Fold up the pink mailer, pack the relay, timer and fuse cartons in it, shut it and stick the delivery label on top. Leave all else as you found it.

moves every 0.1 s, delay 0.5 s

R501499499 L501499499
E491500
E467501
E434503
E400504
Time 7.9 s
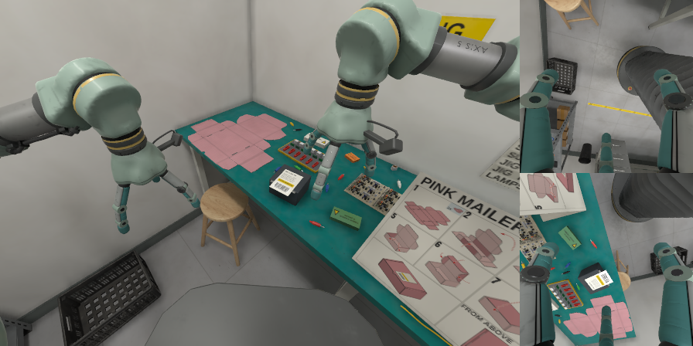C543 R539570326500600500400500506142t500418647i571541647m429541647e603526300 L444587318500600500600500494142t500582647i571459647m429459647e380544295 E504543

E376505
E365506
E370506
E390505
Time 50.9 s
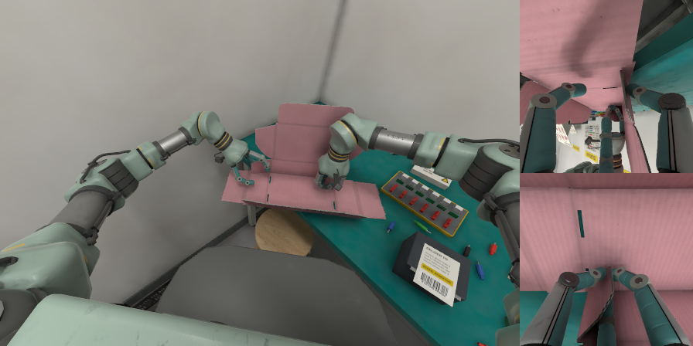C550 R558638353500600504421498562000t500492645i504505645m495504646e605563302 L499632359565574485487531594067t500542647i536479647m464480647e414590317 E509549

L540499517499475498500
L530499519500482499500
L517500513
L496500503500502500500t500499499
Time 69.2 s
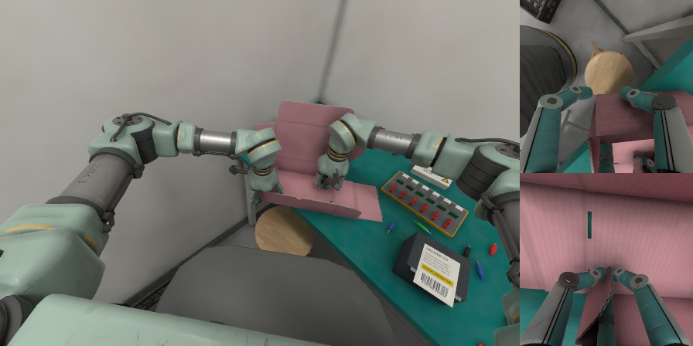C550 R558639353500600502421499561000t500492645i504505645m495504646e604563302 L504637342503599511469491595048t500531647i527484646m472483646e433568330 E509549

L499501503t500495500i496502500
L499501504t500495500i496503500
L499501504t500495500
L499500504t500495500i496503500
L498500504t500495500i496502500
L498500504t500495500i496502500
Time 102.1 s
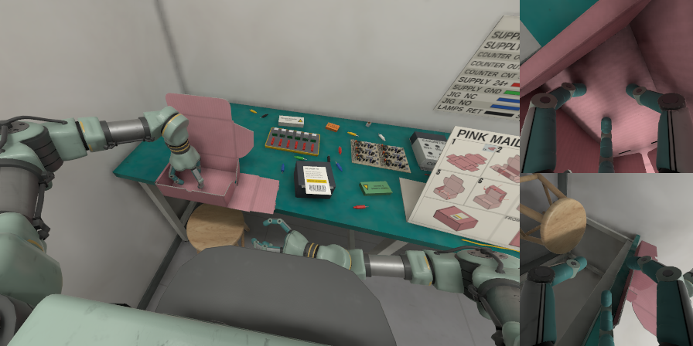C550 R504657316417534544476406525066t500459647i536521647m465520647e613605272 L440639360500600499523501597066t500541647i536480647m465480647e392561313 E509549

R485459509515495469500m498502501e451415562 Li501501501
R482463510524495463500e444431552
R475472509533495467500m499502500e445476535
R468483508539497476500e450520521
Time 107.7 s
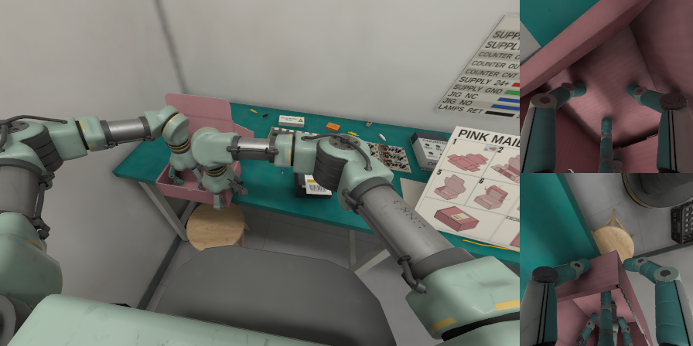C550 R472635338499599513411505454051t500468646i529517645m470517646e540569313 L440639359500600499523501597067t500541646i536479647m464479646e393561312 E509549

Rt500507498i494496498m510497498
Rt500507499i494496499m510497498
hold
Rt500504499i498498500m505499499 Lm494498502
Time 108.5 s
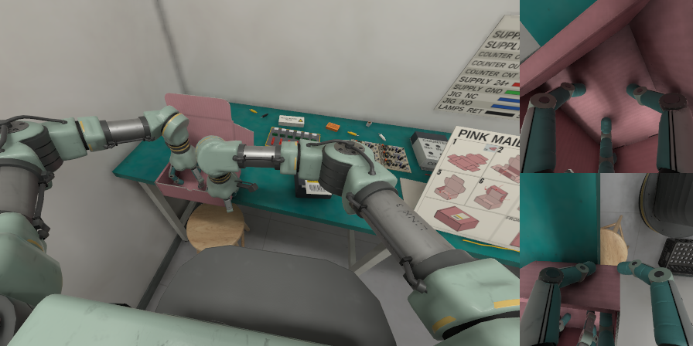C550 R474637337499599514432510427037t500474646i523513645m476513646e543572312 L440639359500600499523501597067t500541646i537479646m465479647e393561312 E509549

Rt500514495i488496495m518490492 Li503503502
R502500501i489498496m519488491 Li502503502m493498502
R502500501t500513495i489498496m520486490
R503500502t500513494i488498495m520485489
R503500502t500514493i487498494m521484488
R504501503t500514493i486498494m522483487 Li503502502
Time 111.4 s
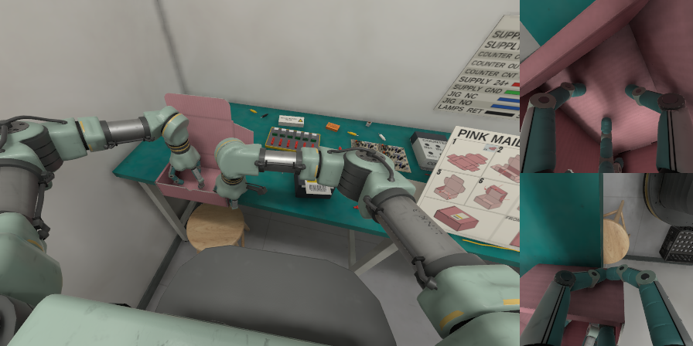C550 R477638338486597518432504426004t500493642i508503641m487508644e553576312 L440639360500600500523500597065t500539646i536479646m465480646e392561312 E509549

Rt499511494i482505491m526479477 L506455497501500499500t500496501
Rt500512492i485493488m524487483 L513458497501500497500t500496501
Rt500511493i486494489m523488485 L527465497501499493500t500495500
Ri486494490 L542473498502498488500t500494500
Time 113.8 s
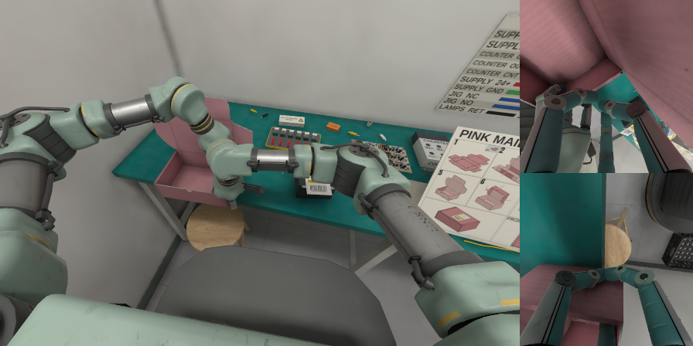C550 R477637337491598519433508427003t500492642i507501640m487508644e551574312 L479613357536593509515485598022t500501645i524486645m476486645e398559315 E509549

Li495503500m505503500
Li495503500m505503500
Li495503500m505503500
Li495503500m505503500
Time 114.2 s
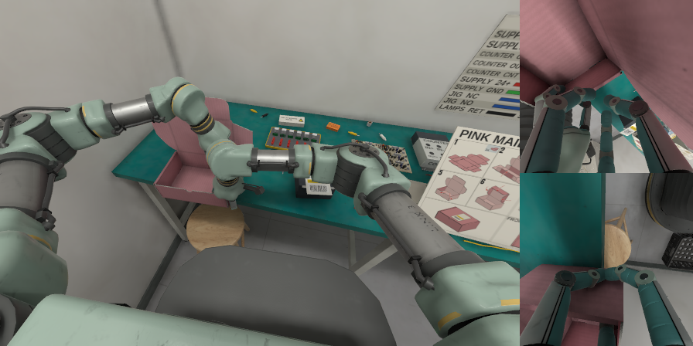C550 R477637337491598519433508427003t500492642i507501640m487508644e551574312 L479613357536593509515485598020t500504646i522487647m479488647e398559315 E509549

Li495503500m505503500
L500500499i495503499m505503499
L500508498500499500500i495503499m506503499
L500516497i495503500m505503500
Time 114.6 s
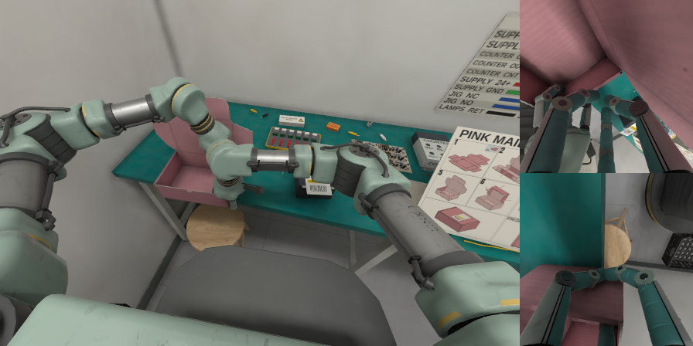C550 R477637337491598519433508427003t500492642i507501640m487508644e551574312 L479613357536593509515485598011t500504646i516491647m485491647e398559315 E509549

L500521497m505503500
L500520498i495503499m506503499
L500518499t500498499i496502498m505502498
L501517498t500495498i495503497m507504496
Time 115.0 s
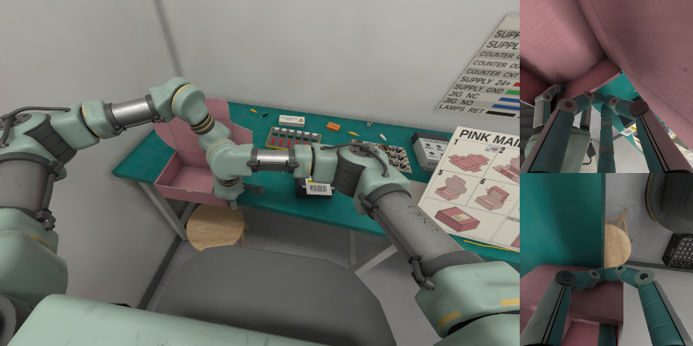C550 R477637337491598519433508427003t500492642i507501640m487508644e551574312 L479614357536593509515485598003t500504646i510494647m490494647e398559315 E509549

L501521498
L501524498t500483490i483512488m522512484
L500524498t500473481i472519474m533519469
Lt500470477i468522467m538521461
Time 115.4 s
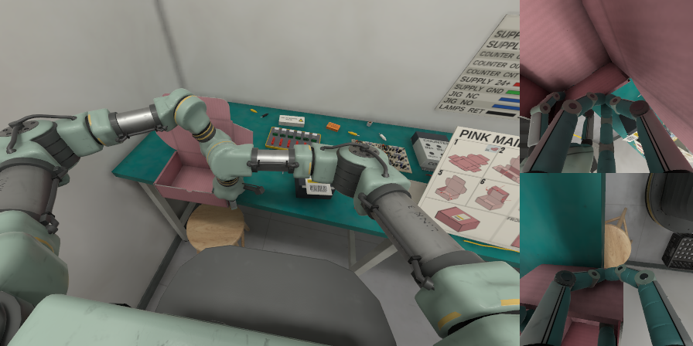C550 R477637337491598519433509427003t500492642i507501640m488508644e551574312 L478620357537593509514485598000t500506647i506496646m492496648e398563314 E509549

L500522496m537521462
hold
hold
L499510496t500472479i470521469m536521464
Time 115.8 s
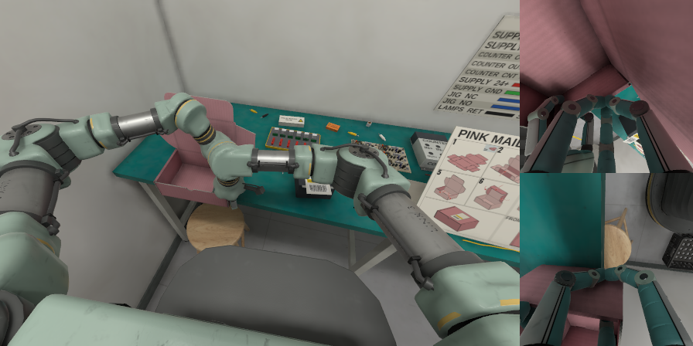C550 R477638338491598520433509427003t500492642i506501639m487508644e551575313 L479621359538592511514483597000t500504645i503494644m493496647e397565315 E509549

L498499496497498503500t500486489i482514483m523513479
L492492496497491503500t500512499i508499498m497498495
L485485497498482503500t500527502i525489503m479487500
L474481499499469503500t500524502i525488504m478486502
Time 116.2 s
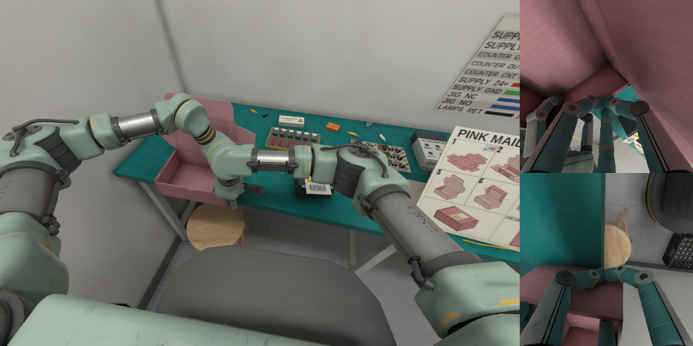C550 R477638338491598520433509427003t500492642i506501639m487508644e550575313 L479621359538592511514482597000t500503645i503494644m493496647e397565315 E509549

Rt500514491i484494488m525482480 L464483499498460504500t500519502m482489503
Rt500512492i486495490m523483482 L459488500498454505500t500511500
R501499499t500511493i487496492m521484484 L458491502497453505500t500504500
L460495503498456505500
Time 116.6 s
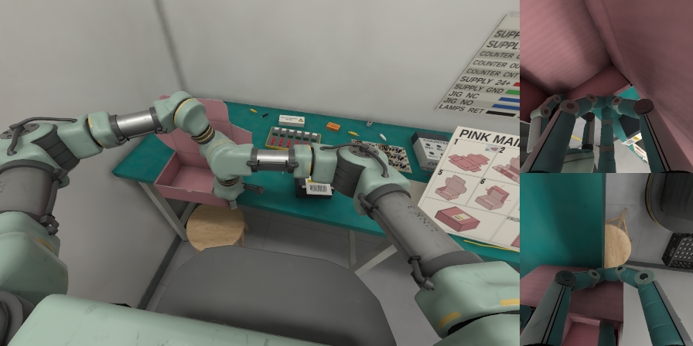C550 R477637337491598519433508427003t500493642i506500639m488508644e551574311 L476620357535593511506486599011t500515645i511493643m488494644e396563313 E509549

L464500504498461504500
L471510504499470504500e495499496
L477519504499480503500e497504497
L483528505499489502500e498510497
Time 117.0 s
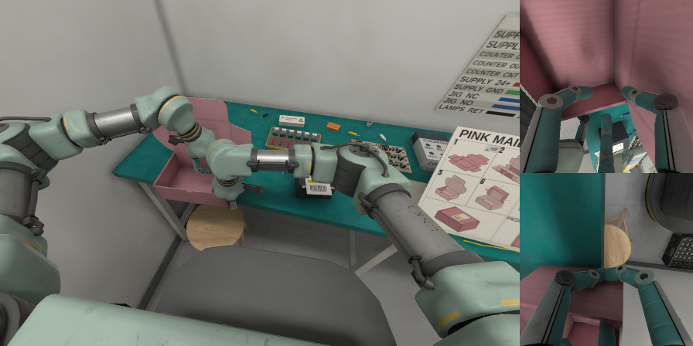C550 R477637337491598519433509426004t500492642i507500639m487508644e551574312 L463616358521595523458487590052t500535647i529483647m471483647e390560309 E509549

L487533505e500518497
L490536505e501521497
L492535505e501520497
L495528508e504516500
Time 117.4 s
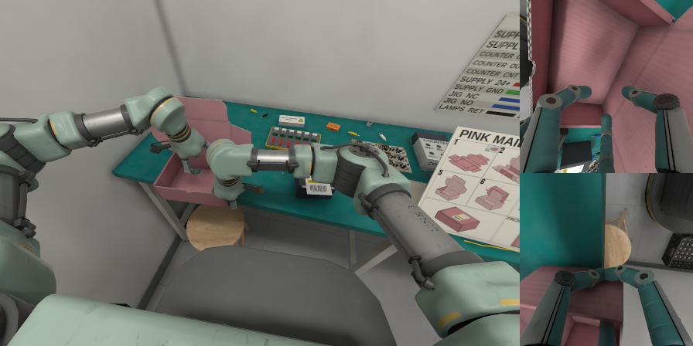C550 R477637337491598519433509426004t500492642i507500639m487508644e551574312 L451618360507596527427486567052t500534647i529483647m471483647e387559307 E509549

L498518512e507511504
L501509515e510507507
R502499499 L504502517e511503509
R505498501 L507499514501499500500
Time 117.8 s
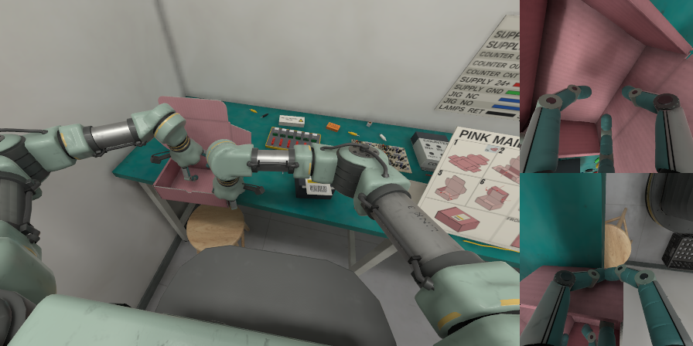C550 R477637337491598519433509426004t500492642i507500639m487508644e551574312 L447631362505596526425486564052t500534647i529483647m471483647e387565305 E509549

R510499503500498500500 L510498511
R516499506500497500500i486495490m523483481 L514498508501497500500
R521499508500496500500t500515490i483493487m526481478 L517498508500496500500
R525499511500495501500t500518488i480492484m529480474 L520498508500495500500m498503500
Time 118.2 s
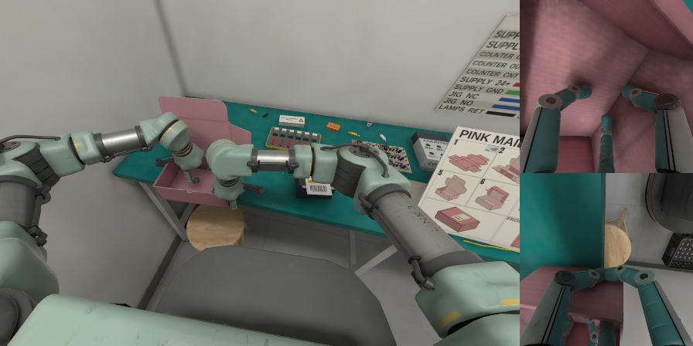C550 R477637337491598519433509426004t500492642i507500639m487508644e551574312 L446636367505596526425486565052t500534646i529483647m471483647e390568307 E509549

R528499512500495500500t500519487i479491482m531480472 L522498509500494500500
R531500514500494500500t500521486i477490481m532479471 L524498509500494500500
R532500514500494500500 L525498509500494500500m497504500
R533500515500494500500 L525498509500493500500
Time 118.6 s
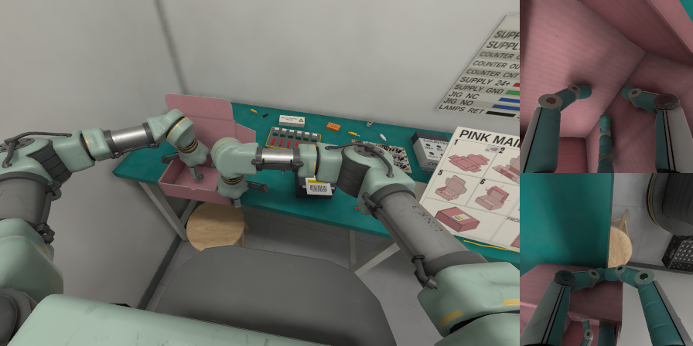C550 R481637339491598519435509425004t500492642i506500639m487507644e555574312 L450636371505596527423486563051t500534646i529483647m472481647e394569310 E509549

R532499514500494500500 L526498509501493500500m497505500
R532499514500494500500 L525498509501493500500
R531499514500494500500 L524498509501494500500m497505500
R530499513500495500500 L523498509500494500500
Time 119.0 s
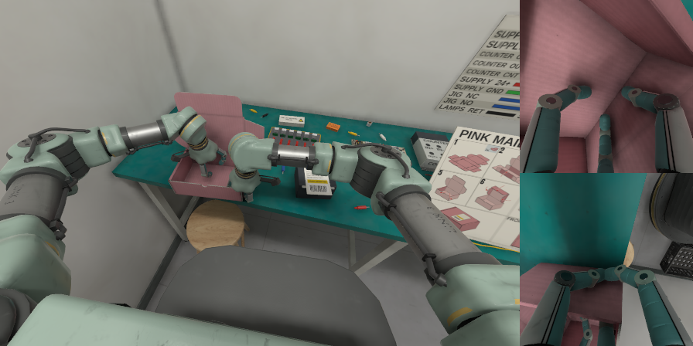C550 R490638344490598519440509421003t500492642i506500639m487507644e563575311 L458636374503596527420487558051t500534646i529483647m472481647e401570315 E509549

R527499512500495500500e516506495 L521498508500494500500
R524500510500495500500 L519498507500494500500m497504500
R522500509500496500500 L516498506
R517500507500497500500 L513497505500496500500
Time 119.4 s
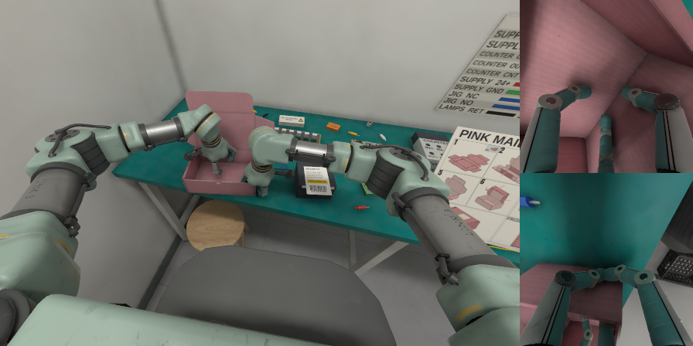C550 R501638350489598518445509417003t500492642i506500639m487507644e571575310 L466636377502596527416486553051t500534646i529483647m471482647e409570319 E509549

R513499505500498500500 L510497503
R508499502
Rm533481472 L503498500
hold
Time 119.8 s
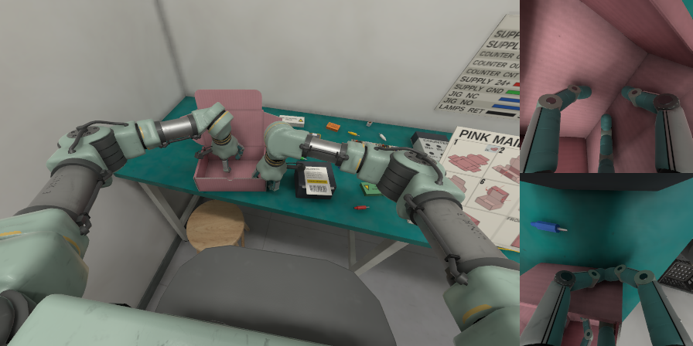C550 R509638354488598517450509414003t500492642i506500639m487507644e577576308 L473636379500596527413487548051t500534646i529483647m471483647e416571322 E509549

L500498500501499500500
Lm498501500
hold
hold
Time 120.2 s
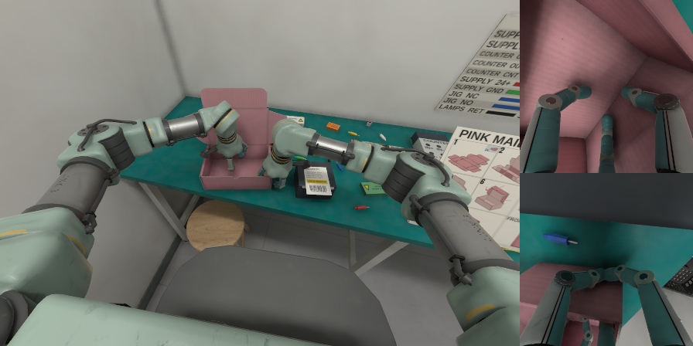C550 R512638356487598517451509413003t500493642i506500639m487507644e579577308 L475636380500596527412487546051t500534646i529483647m470485647e418571323 E509549

Rt500515490i482492486m529483477 L501487488500501500500t500495500i496502500m504502500
Rt500491501i504505501m506496495 L502473476500502500500m505502500
Rt500466506i532521508m476514503 L502454467t500499500i499501500m502499500
Rt500459506i541527507m465520502 L500442464499501501500t500494498i491505497m509504497
Rt500461502i538524504m463522501 L494437462497499500500t500499500i499501500m501500500
Rt500480499i520512500m481512499 L486441458495498500500t500495499i494504498m506503498
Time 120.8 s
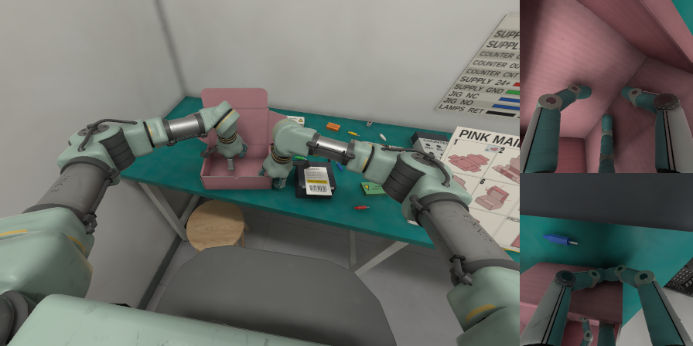C550 R512638356487598517451509413003t500493642i506501639m487508644e579577308 L475636381499596528412486546051t500534646i529483647m470484647e418571323 E509549

Rt500492499i515509499m494504499 L472453453492495500500t500502501i503498501m498499501
R501498498i513508500 L461463448489494500500m498499501
R503486495i514509499 L453470445486492499500
R505471492i512508500 L449473443485492499500
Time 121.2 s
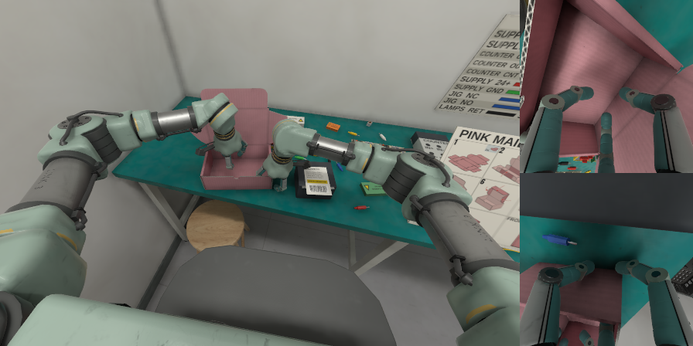C550 R512638356487598517451509413067t500457648i534519647m463521647e579576308 L475621371500596528413486547038t500528646i523487646m477487645e411560322 E509549

R506458491i504502500 L448474443485491499500
R509453491500502500500i496497501 L451476446486492499500
R517456489499510501500i494496500 L466483461490494499500
R529460488498522502500i495497500 L483491479
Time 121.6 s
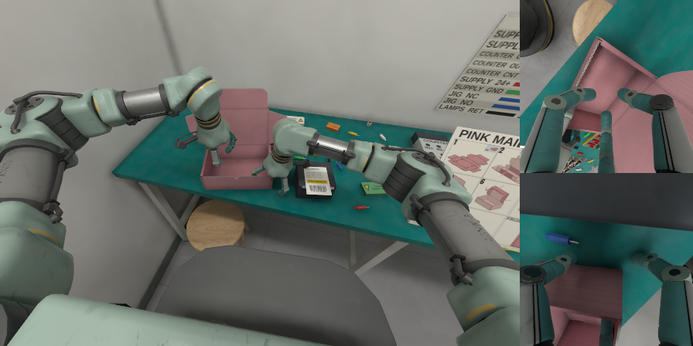C550 R512637356487598517451509413095t500444647i547527646m451529646e579576308 L465605355499598520410490544040t500528646i524486646m476486646e399552316 E509549

R545467487496538503500 L496497492497499500500
R557471486494550505500
R563474485494557506500
R565475485494560506500
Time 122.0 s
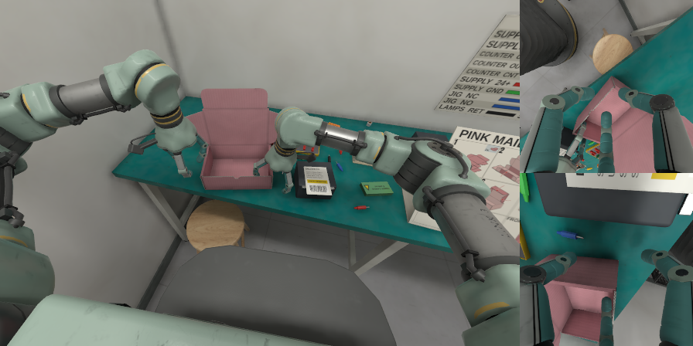C550 R514624353488598518450509414100t500444647i553530646m451528646e584566309 L448597336500600504406499535041t500529646i525486646m476486646e384548304 E509549

R567478488494560505500
R569482492493559505500
R572487498493558506500
R574492503494558506500
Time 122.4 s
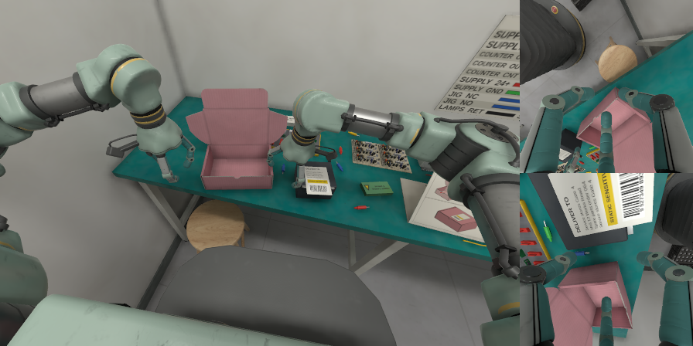C550 R529613349492598518417503444097t500444647i549528646m451528646e599554304 L446596333500600500406500534041t500529646i525486646m476486646e383548303 E509549

R576495506494557505500
R577498508494557505500
R577499509494556505500
R576500510495555505500
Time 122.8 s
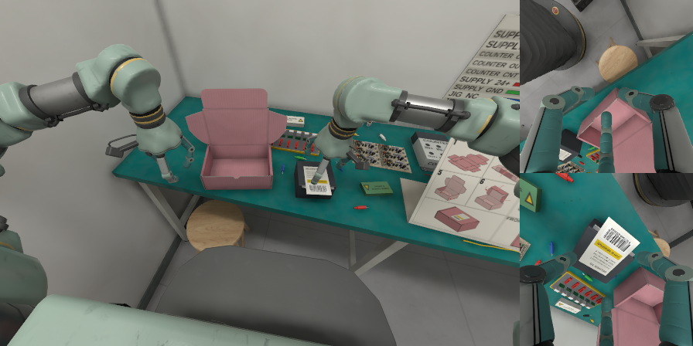C550 R552606346497599515401495511097t500444647i549528646m451528646e613544295 L446596333500600500406500534041t500529646i525486646m476486646e383548303 E509549

R569505509495550504500
R559513508496543503500
R541526506497531502500
R526539504498519501500
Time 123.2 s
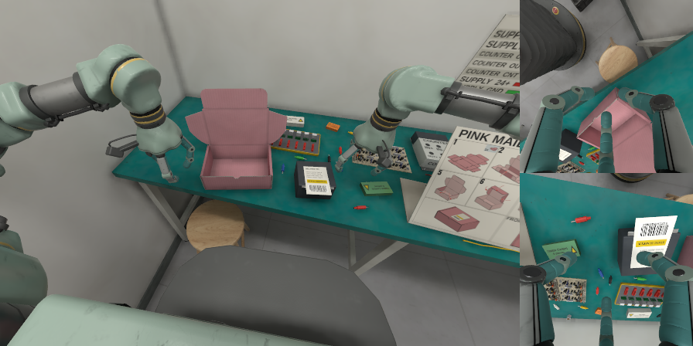C550 R578605348498600509431492572097t500444647i549528646m451528646e622541285 L445596333500600500406500534041t500529646i525486646m476486646e383548303 E509549

R511550502499509501500
R503552501
R499538500501501500500
R499519500
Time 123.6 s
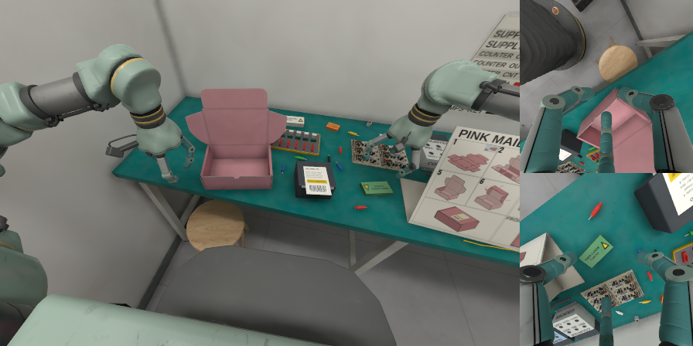C550 R601608352497600504482495598097t500444647i549528646m451528646e625542282 L445596333500600500406500534041t500529646i525486646m476486646e382548303 E509549

R499504499
hold
hold
R500499499
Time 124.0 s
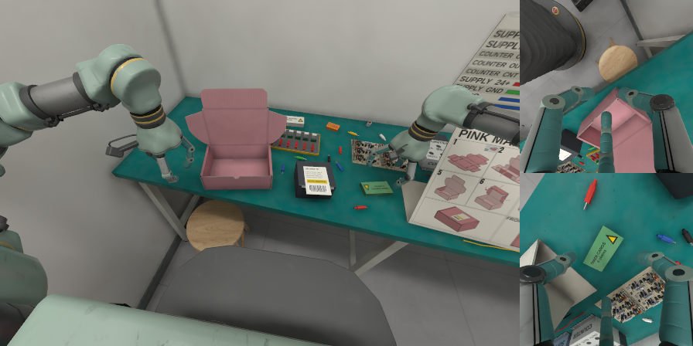C550 R605624353496600503494497600097t500444647i549528646m451528646e624552284 L445596333500600500406500534041t500529646i525486646m476486646e382548303 E509549

hold
hold
L499499499
hold
